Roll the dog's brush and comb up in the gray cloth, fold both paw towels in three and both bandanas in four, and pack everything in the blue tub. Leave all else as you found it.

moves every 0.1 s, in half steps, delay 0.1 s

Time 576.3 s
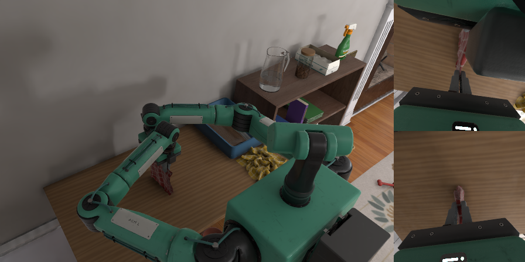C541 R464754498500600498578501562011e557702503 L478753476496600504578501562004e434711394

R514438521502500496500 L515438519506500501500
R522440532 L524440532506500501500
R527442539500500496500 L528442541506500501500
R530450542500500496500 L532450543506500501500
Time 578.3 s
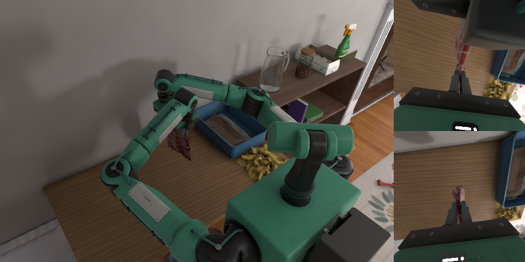C541 R481729524509600502578491562011e567688510 L495728501498599516578492562004e449697416

hold
hold
hold
hold
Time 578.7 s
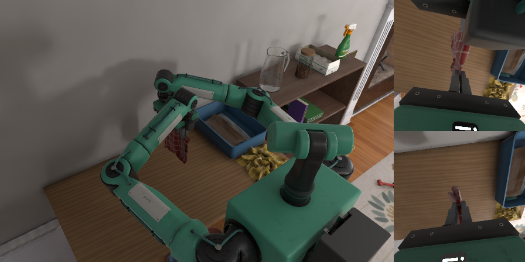C541 R481729523509600502578491562011e567688510 L495728501498599516578492562004e449697416

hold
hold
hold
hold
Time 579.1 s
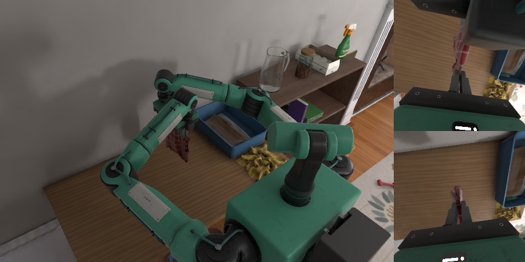C541 R481729523509600502578491562011e567688510 L495728501498599516578492562004e449697416

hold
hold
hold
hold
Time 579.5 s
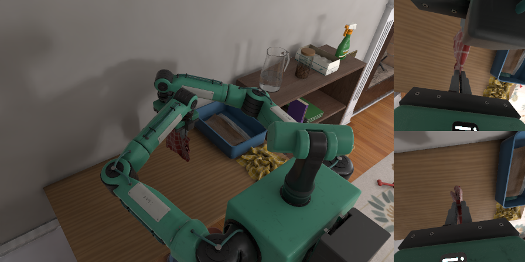C541 R481729523509600502578491562011e567688510 L495728501498599516578492562004e449697416

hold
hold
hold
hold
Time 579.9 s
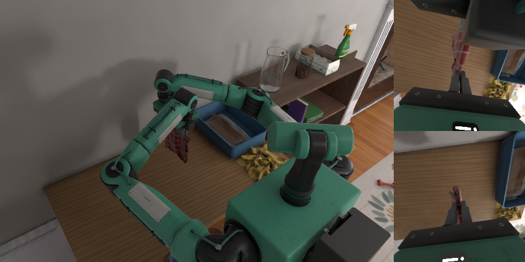C541 R481729523509600502578491562011e567688510 L495728501498599516578492562004e449697416

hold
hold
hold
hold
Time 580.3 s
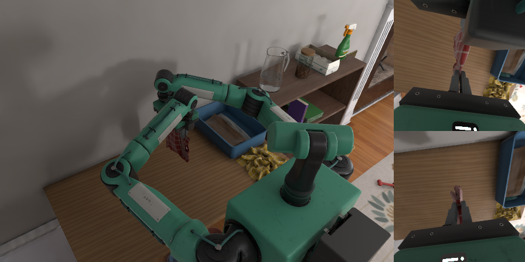C541 R481729523509600502578491562011e567688510 L495728501498599516578492562004e449697416

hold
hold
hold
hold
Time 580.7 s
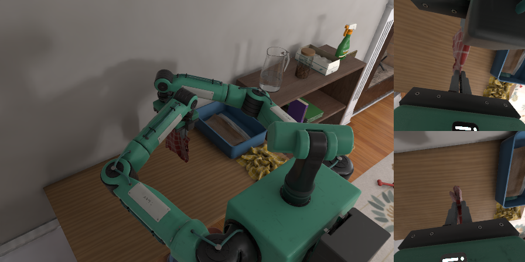C541 R481729523509600502578491562011e567688510 L495728501498599516578492562004e449697416

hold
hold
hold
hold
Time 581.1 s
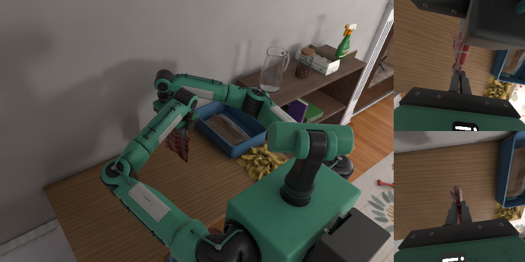C541 R481729523509600502578491562011e567688510 L495728501498599516578492562004e449697416

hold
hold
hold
B500498500
B499490500
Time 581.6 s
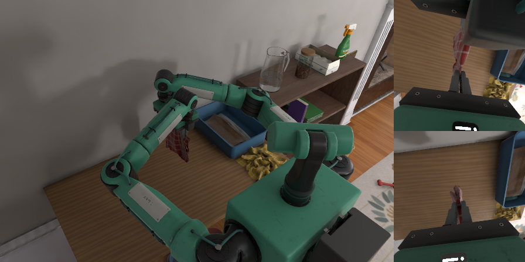C541 R481729523509600502578491562011e567688510 L495728501498599516578492562004e449697416

B499477500
B498462501
B498450501
B497443501
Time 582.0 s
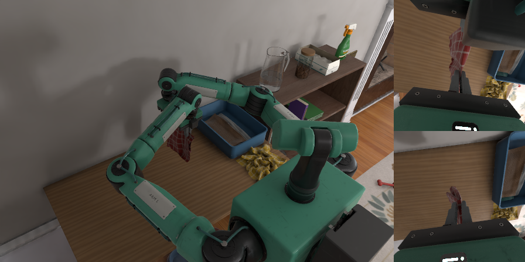C541 R487729528510599503578491562011e574688516 L501728506498599517578491562004e456697421

L504498500 B497439500
B497440500
B497445501
B498454501
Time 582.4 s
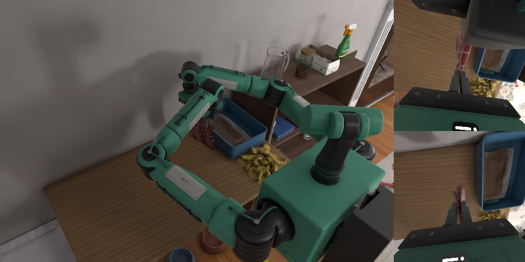C541 R508729543509600502578492562011e594688530 L522729521498599516578492562004e476697436

B498466500
B499480499
hold
hold
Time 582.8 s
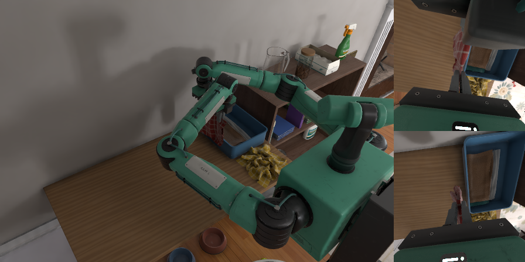C541 R521729552509600502578492562011e606688539 L535729530497599516578492562004e488697444

hold
hold
hold
hold
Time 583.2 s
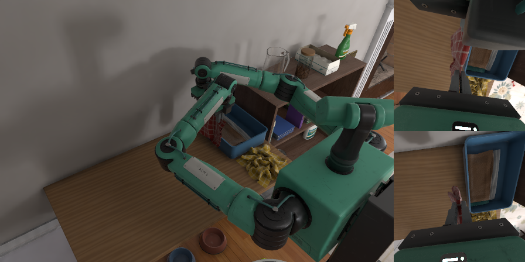C541 R520729551510600502578491562011e606688539 L534729530498599516578491562004e488697444

hold
hold
hold
hold
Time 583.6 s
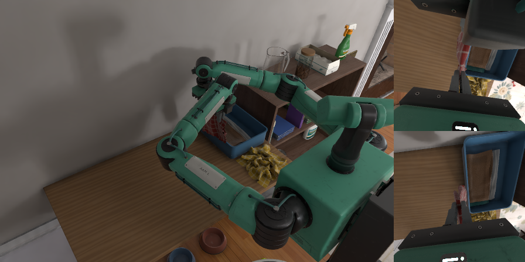C541 R520729552509600502578491562011e606688539 L535729530498599516578492562004e488697445

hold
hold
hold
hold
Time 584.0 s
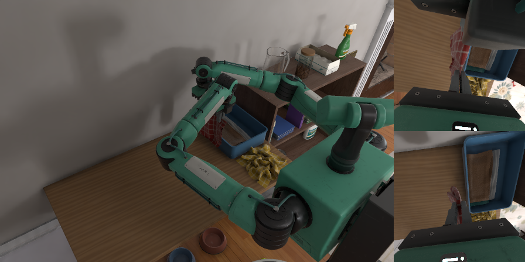C541 R520729552509600502578491562011e606688539 L534729530498599516578492562004e488697444

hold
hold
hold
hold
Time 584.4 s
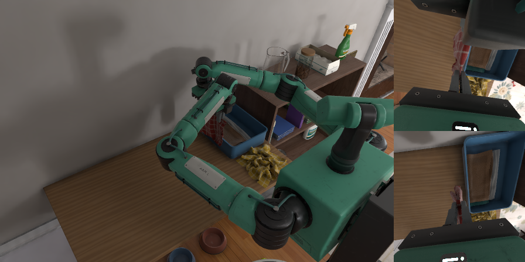C541 R520729552509600502578491562011e606688539 L534729530498599516578492562004e488697444

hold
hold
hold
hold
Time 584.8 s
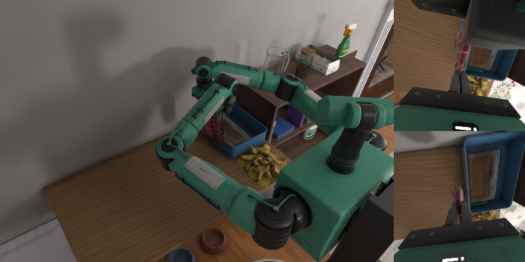C541 R520729552509600502578491562011e606688539 L534729530498599516578492562004e488697444

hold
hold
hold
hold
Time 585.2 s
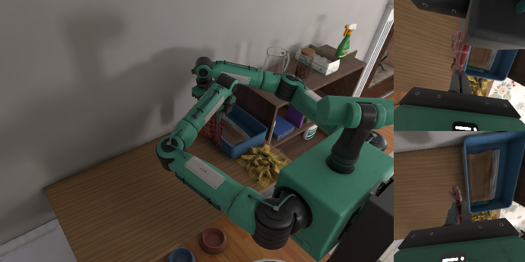C541 R520729552509600502578491562011e606688539 L534729530498599516578492562004e488697444

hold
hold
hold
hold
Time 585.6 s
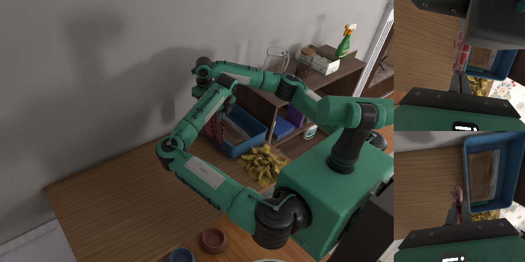C541 R520729552509600502578491562011e606688539 L534729530498599516578492562004e488697444

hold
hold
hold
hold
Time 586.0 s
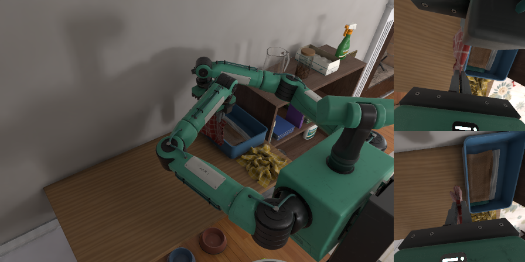C541 R520729552509600502578491562011e606688539 L534729530498599516578492562004e488697444

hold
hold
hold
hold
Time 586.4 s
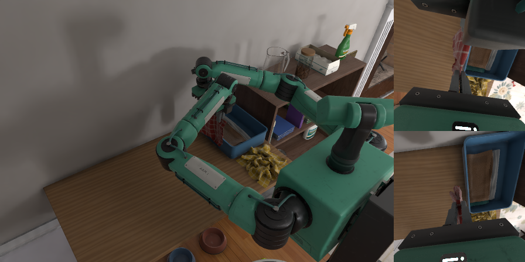C541 R520729552509600502578491562011e606688539 L534729530498599516578492562004e488697444

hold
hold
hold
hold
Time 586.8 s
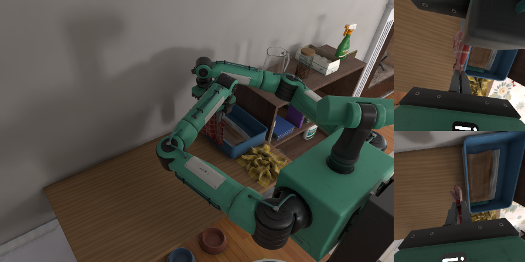C541 R520729552509600502578491562011e606688539 L534729530498599516578492562004e488697444

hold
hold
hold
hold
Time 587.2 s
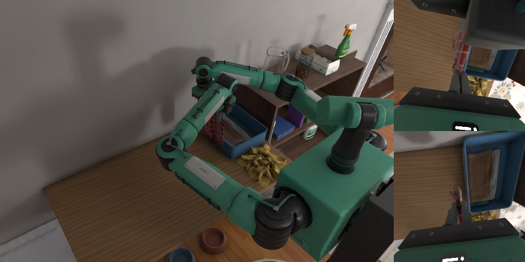C541 R520729552509600502578491562011e606688539 L534729530498599516578492562004e488697444

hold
R512498508 L512498508
R522498518501500498500 L522498518503500499500
R539498534 L539498534504500497500
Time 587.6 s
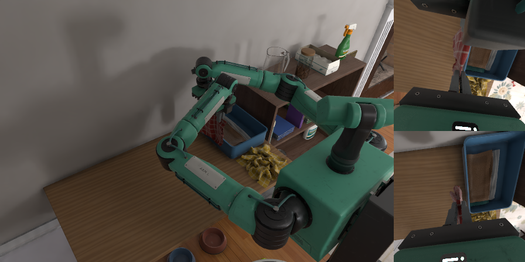C541 R521729552510600502578491562011e607688539 L535729530498599516578491562004e489697445

R548498543502500496500 L548498543504500497500
R552498547505500496500 L552498547504500497500
R551498544 L552498547504500497500
R550498543502500496500 L551498544506500496500
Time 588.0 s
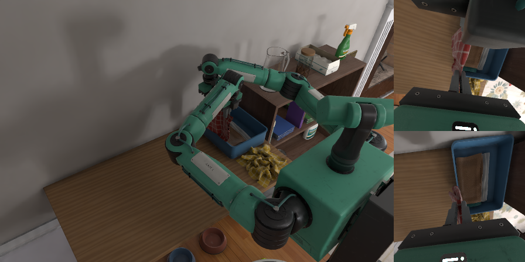C541 R530729561512599504578488562011e614689543 L544729539500598518578489562004e497697452

R551498542503502495500e528494512 L551496542506500496500
R548498538 L550498539
R549496536504500497500 L549498536504500497500
R551500537505500496500 L551498535506500496500e545496526
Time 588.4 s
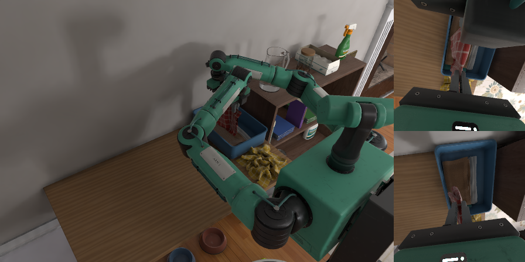C541 R540729571514599505578485561011e622688547 L554729549502598520577486562004e507696460

R552500538504500493500e528488507 L553498536507500495500e546494524
R552500538504500493500e530476507 L553500536507500495500
R552500538505500496500e529482508 L553500536507500495500
R550504535505500496500 L551502535506500496500
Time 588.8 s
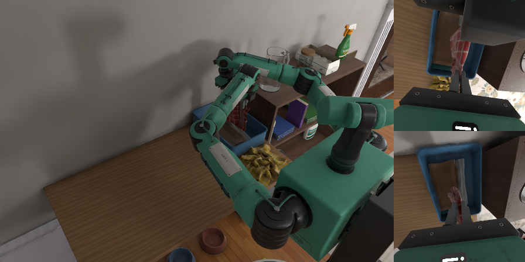C541 R551730580518598508577481561011e630685549 L565729558505597524577481561004e517695466

R546504533505500494500 L549504532506500496500
R541504530504500493500 L540504527507500495500
R533506524503500495500 L532506521507500495500
R525510517505500496500 L524510515505500496500
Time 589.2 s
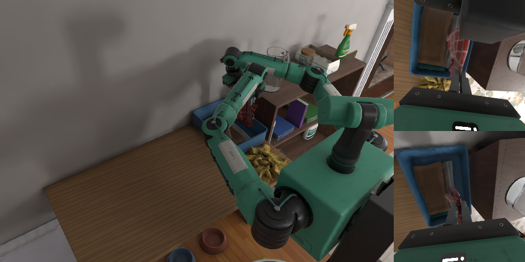C541 R561731587522597510576476561011e636685551 L575730566507596528576477560004e527696470

R519514512505500496500 L521514511505500496500
R516520508505500496500 L519520507505500496500
R513528509 L515528506505500496500
R510532507504500497500 L512532504503500495500
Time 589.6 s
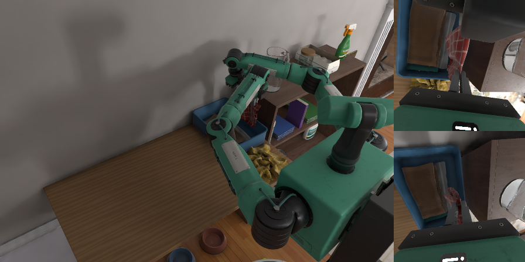C541 R565734591525596513575472560011e639686552 L580734570510595531576473559004e531698471

R507534504504500497500 L508534502503500495500
R504532502504500497500 L504532500
R501532498504500497500 L502532496502500496500
R499534497e489510499 L501534494502500496500
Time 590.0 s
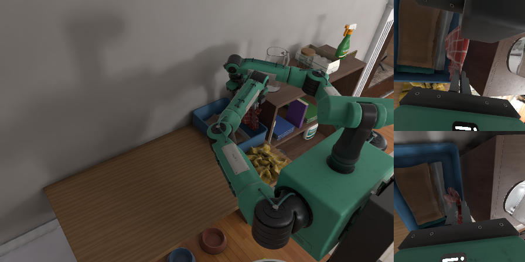C541 R567742593527595515574469559011e639690552 L582741571513594533575469559004e532703471

R499534497503500499500e487512498 L498536495502500496500e494520495
R499530497504500497500 L498532495
R497526496 L499526493502500496500
R496518495 L497518492
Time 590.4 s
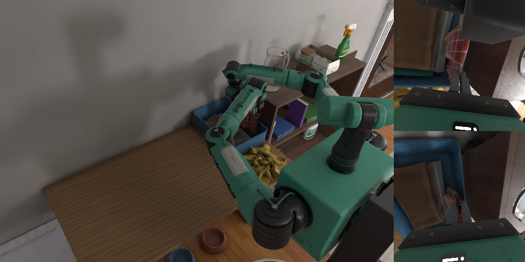C541 R567749593529594517574467559011e639692552 L582749571514593534574467559004e531707470

R493508492503500499500 L494508490
R487502486 L486502484501500498500
R479498480 L476500476
R470498476501500498500 L469500473500502496500
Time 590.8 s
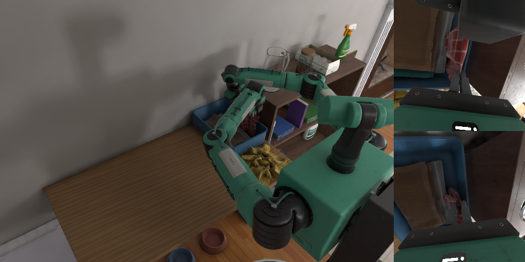C541 R566753591530594518573465558011e637694552 L580752570516592535573466559004e528710469

R466500474 L469500473
R470502476503500499500 L471502474
R473504477 L476504476499500497500
R477510479 L478510477
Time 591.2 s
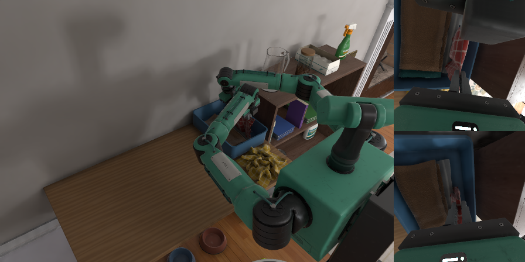C541 R560753587531593519573464558011e632695550 L574752565518592535573464558004e519713465

R477514479503500499500 L477516479499502497500
R477520479 L477520479499502497500
R478522482 L479522480
R483518485 L485518486499500497500
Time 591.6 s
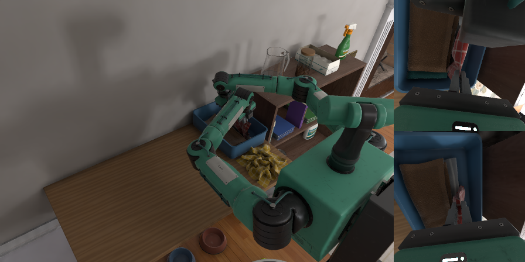C541 R555757583532593520573463558011e627697549 L569756561520592534573463558004e514716461

R489510490 L490512488e491502495
R496504494 Le496500498
hold
L500498496
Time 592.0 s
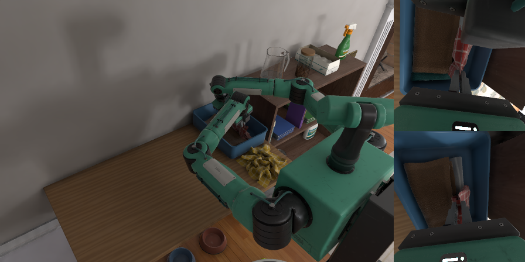C541 R553760581532593520573463558011e625698548 L567759559521592534572463558004e511718460

R499498497 L499498497
L497498496
R495498493 L495498493
R489500487503500499500 L489500487
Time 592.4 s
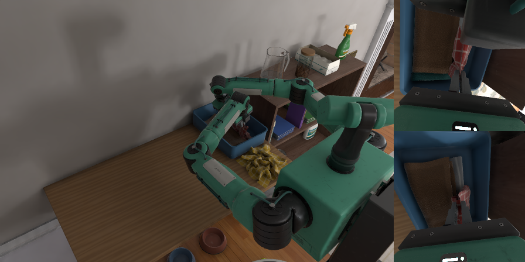C541 R552760581532593520573463558011e625698548 L567759559521592533572463558004e511718459

R480504483 L482504482501502498500
R475506478e465500489 L475506478499502497500
R473508477501500498500 L473508477499502497500
R475508478503500499500 L473510477499500497500
